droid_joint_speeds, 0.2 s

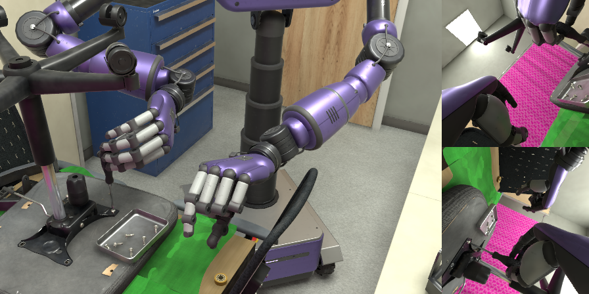R joints 11 66 -56 134 -39 -100 24, 537 -651 915, 23 -95 -22, 97 23 6, 26, tips 26 55 218, 37 106 219, 7 108 219, -21 102 213, -48 106 191. L joints 59 -15 -92 49 120 19 -69, 812 -475 846, 55 -51 -66, -27 64 -72, 45, tips 27 -33 218, 27 -132 220, 11 -76 130, -17 -70 116, -37 -68 104. Torso joints 506. Camera 1647 -705 1605, -81 26 -52, 29 96 2

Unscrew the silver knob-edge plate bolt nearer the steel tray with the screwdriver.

[0.03, -0.12, 0.02, -0.06, 0.00, -0.12, -0.08, 0.94, 0.000, 0.000, 0.000, 0.000, 0.000, 0.000, 0.000, 0.000, 0.000, 0.000, 0.000, 0.000, 0.000, 0.000, 0.000, 0.00, 0.00, 0.00, 0.01, 0.01, 0.01, -0.01, 0.73, 0.000, 0.000, 0.000, 0.000, 0.000, 0.000, 0.000, 0.000, 0.000, 0.000, 0.000, 0.000, 0.000, 0.000, 0.000, 0.000]
